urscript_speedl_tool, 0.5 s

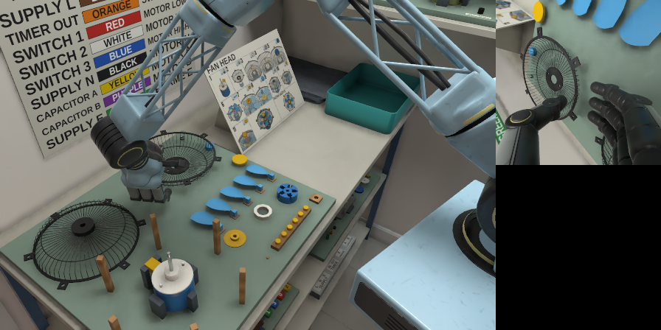R -226 669 771, 6 83 56, -9 56 -82, 38, tips 0 -32 176, 30 30 178, 0 30 178, -30 30 178. Base. Camera 763, 1 63 78, 100 -2 0

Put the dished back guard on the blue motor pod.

speedl(in_tool([0.000, 0.000, 0.004, 0.00, 0.00, 0.00]), a=5)
rq_move(191)
set_thumb([0.000, 0.000, 0.000])
set_index([0.000, 0.000, 0.000])
set_middle([0.000, 0.000, 0.000])
set_ring([0.000, 0.000, 0.000])
set_base([0.000, 0.000, 0.000])
